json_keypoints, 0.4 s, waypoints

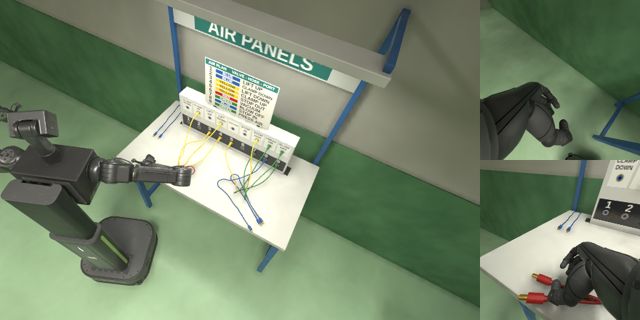R 376 -187 835, 15 54 -83, 97 -26 0, 14, tips 14 21 91, 14 58 92, 5 37 62, -8 34 55, -18 33 50. L 392 374 1046, 10 -62 -78, -65 -64 42, 14, tips 14 -21 90, 14 -58 91, 5 -37 62, -8 -34 56, -18 -33 50. Base. Camera -503 -733 2212, 58 -3 -81, 9 -99 10
{"right": {"points": [358.1, -252.0, 934.4, 359.8, -183.0, 834.8, 392.2, -191.8, 835.0], "thumb": [14.0, 21.1, 90.7], "index": [14.1, 57.9, 91.7], "middle": [4.8, 36.6, 61.9], "ring": [-8.2, 34.0, 55.3], "little": [-18.1, 33.2, 49.6]}, "left": {"points": [380.7, 448.2, 1139.5, 381.5, 363.6, 1052.8, 403.4, 385.1, 1038.6], "thumb": [13.8, -21.0, 90.2], "index": [14.1, -58.0, 91.2], "middle": [5.3, -36.7, 62.2], "ring": [-8.3, -33.8, 55.7], "little": [-18.3, -33.3, 49.7]}, "base": [0.0, 0.0, 0.000]}

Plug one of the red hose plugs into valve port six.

{"right": {"points": [365.7, -250.8, 929.4, 362.1, -180.2, 831.0, 394.4, -189.0, 829.2], "thumb": [13.9, 19.6, 91.7], "index": [14.0, 57.6, 91.7], "middle": [4.7, 36.7, 62.1], "ring": [-8.2, 34.0, 55.4], "little": [-18.1, 33.1, 49.2]}, "left": {"points": [380.3, 447.6, 1139.9, 381.0, 362.7, 1053.4, 403.3, 385.0, 1038.7], "thumb": [13.9, -20.3, 90.8], "index": [14.3, -58.6, 91.5], "middle": [5.1, -36.7, 61.9], "ring": [-8.4, -34.3, 55.5], "little": [-18.2, -33.3, 49.7]}, "base": [0.0, 0.1, 0.000]}
